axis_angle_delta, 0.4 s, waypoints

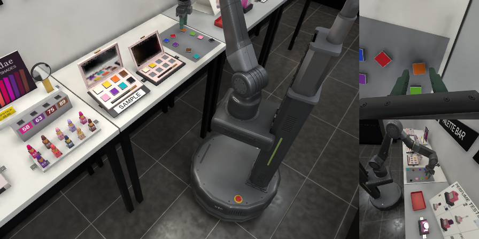R 542 -325 900, 0 0 -100, 8 -100 0, 41. Camera -49 921 1708, 28 -58 -77, -89 -45 1

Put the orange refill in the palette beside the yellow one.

position: 0.0 0.0 -1.9
